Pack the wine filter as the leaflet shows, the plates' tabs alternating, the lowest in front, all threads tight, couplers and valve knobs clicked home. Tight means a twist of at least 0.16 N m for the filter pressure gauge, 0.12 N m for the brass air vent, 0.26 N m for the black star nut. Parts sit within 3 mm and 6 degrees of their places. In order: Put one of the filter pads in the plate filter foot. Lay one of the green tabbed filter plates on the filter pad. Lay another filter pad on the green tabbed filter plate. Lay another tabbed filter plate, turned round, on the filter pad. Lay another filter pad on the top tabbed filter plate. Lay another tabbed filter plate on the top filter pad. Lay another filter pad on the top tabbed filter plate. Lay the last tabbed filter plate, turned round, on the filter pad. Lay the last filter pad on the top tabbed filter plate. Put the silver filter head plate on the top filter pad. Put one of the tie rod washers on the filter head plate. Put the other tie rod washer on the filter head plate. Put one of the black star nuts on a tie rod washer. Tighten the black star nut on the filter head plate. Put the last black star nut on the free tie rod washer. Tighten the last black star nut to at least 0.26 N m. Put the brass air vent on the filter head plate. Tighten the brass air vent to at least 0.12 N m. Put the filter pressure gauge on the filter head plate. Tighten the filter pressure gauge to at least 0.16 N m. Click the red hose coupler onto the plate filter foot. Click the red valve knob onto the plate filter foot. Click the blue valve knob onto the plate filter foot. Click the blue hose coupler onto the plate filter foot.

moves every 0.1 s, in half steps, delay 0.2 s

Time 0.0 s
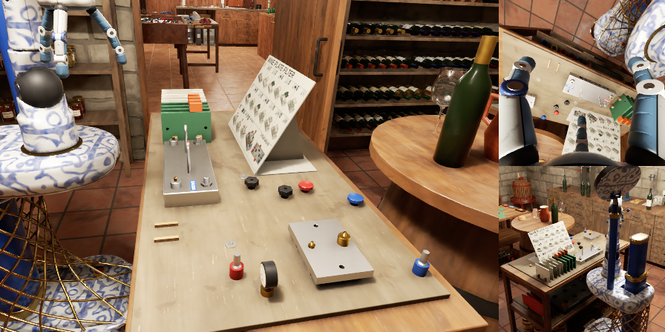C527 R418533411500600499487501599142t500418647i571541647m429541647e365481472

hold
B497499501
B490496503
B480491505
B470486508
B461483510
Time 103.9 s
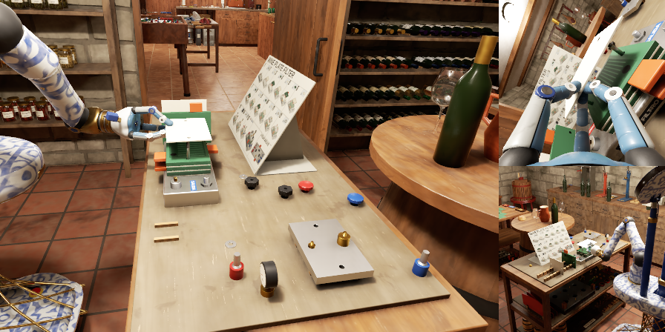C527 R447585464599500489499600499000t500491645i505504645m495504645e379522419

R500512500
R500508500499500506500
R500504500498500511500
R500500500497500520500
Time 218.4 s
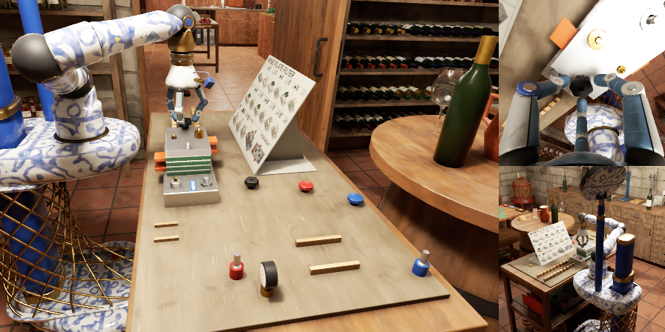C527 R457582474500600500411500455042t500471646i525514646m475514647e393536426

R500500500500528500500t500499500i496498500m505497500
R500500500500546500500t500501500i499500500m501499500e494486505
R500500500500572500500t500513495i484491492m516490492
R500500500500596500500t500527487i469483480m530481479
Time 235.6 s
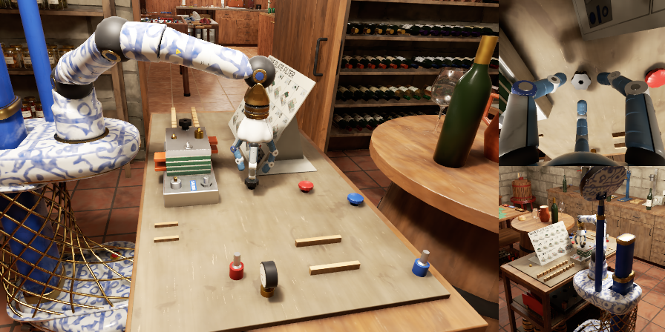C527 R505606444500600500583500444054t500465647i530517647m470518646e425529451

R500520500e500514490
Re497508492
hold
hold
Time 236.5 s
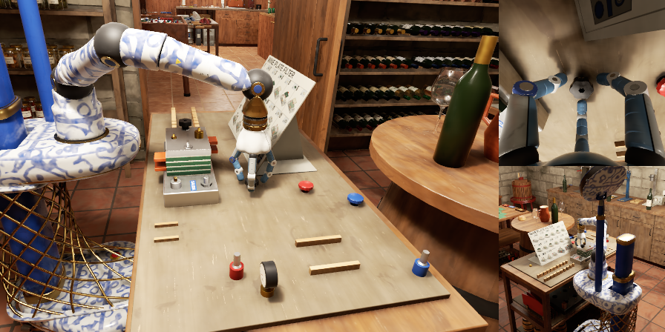C527 R504612444500600500583500445050t500467647i528516647m471517646e425532449

Rt500505500i496497500m503498500
Rt500505500i496498500m503498500
Rt500505500i496498500m503498500
Rt500499500i499500500m503498501
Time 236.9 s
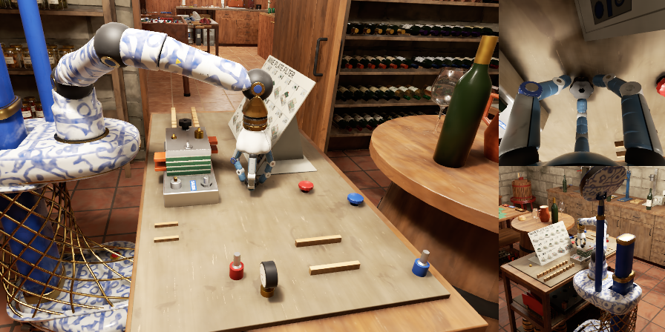C527 R504612444500600500583500445039t500473647i524513647m475515646e425532449

Rt500499500m503498501
Rt500505499i495497498m503498499
Rt500511496i489493495m509495495
R500498500t500510497
R500484500t500509496i488493495m510494495
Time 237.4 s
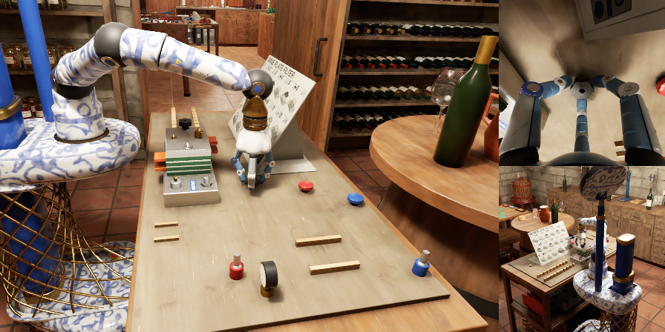C527 R504612444500600500583500445035t500475647i522513647m478513647e425531449

R498466501500498500500i487492495m511493496
R493444500500490500500i487493495m510494496
R484428499500480500500t500509497
R464412502500464500500
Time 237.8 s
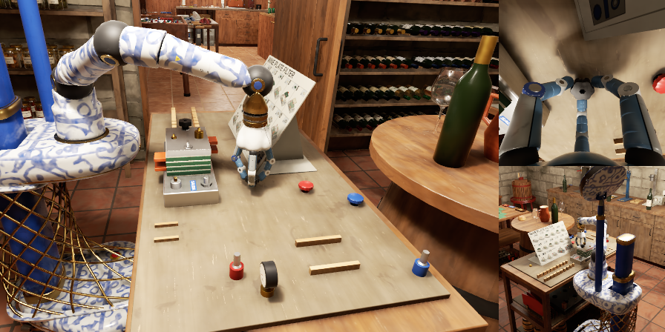C527 R504608444500600500584500445033t500477646i521513646m478513646e425530449

R445400503500450500500t500511496i486492494m513493495e441442491
R421400501501438502500t500512495i485491493m514492494e420438487
R407410499501432502500t500513495i483490492m516491493e408440486
R394428498501430502500e394444488
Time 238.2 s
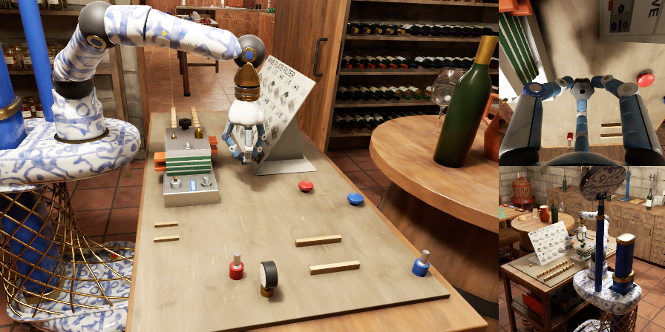C527 R497591444501600499594499467033t500477647i521513647m478513646e416520449

R387444499501432502500e391452491
R396466497501442502500
R416484497501454502500
R446502498502470503500
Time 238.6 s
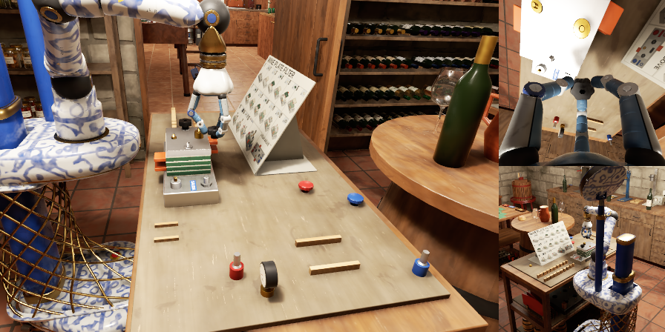C527 R476576444501600499599499515032t500477646i521513646m478513646e395508446

R472512499502486503500
R490512500501494502500t500511496i485492493m513493495
R497504500t500509497i487494495m510495496
hold
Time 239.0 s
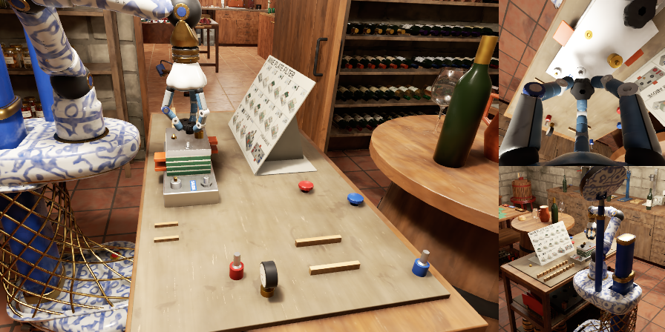C527 R464575443501600500593499537032t500477646i521513646m478513646e383504446

Rt500509496
Ri487493494m511494495
hold
R500502500
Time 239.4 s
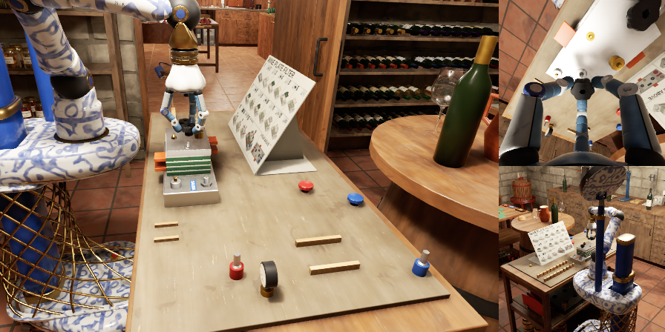C527 R464576443500600500592500538033t500477647i521513647m478513646e382504446

R497514502499500498500
R494526502498500497500
R494526502
R498520501
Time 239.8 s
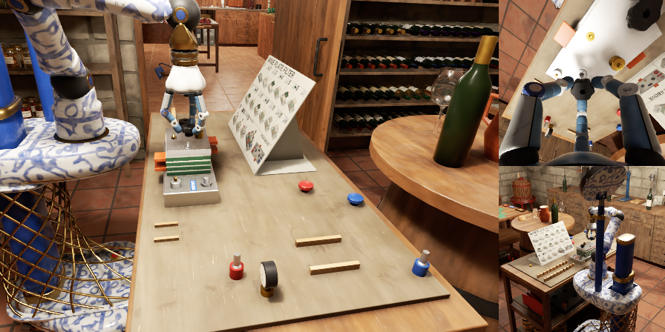C527 R463577443501600500592500538033t500477646i521513647m478513646e382504445

R500516500e498508491
R500514500
R500508500499500498500m512495496
hold
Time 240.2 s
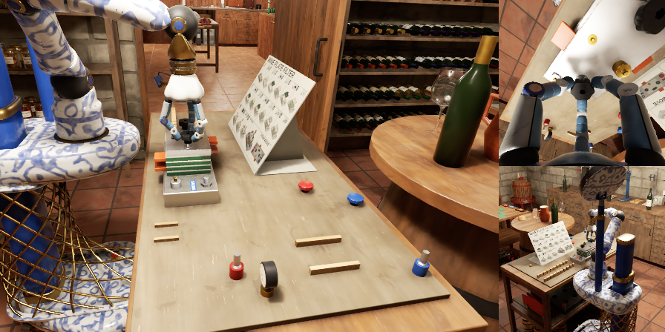C527 R463581444502600499592499538033t500477646i521513646m478513646e382505445

Rt500510496i486493494m513494495
Rt500511496i484492493m515493494
R500502500500504500500t500513495i483491492m517492493
R500502500500522500500
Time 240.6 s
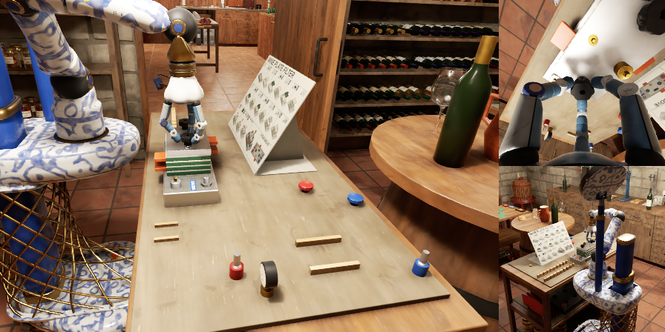C527 R463582444502600498592498538032t500477646i520513646m478513646e381505444

R501502502500548500500
R502502503500580500500e511478529
R504502502500604500500
R504502502501616502500
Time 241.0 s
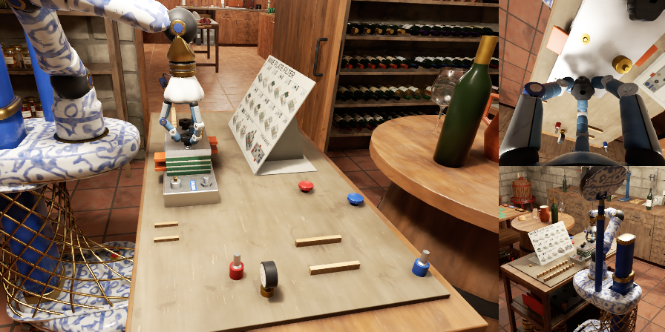C527 R463582444502600498599498516032t500478646i520513646m478514646e382504446

R504502502501620502500e521474539
R504502502498622501500
R504502502498620501500e521482535
R506502501498620501500
